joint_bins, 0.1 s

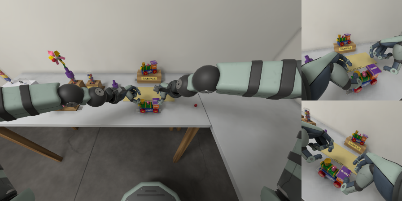R joints 141 28 55 117 40 3 9, 500 -33 98, 1 41 -91, 100 0 1, 29, tips 13 11 90, 13 68 91, 5 36 65, -8 34 55. L joints 134 46 49 122 17 8 3, 502 47 97, 0 -76 -64, -100 0 0, 15, tips 15 -20 90, 14 -58 91, 6 -37 60, -8 -34 54. Torso joints 540. Base. Head 0 47. Camera 134 0 473, 68 0 -73, 0 -100 0

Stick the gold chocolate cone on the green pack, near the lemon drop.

130 137 125 124 129 121 116 92 128 128 128 128 128 128 128 128 128 128 128 128 132 135 126 120 130 115 122 46 128 128 128 128 128 128 128 128 128 128 128 128 129 128 128 128 128 128
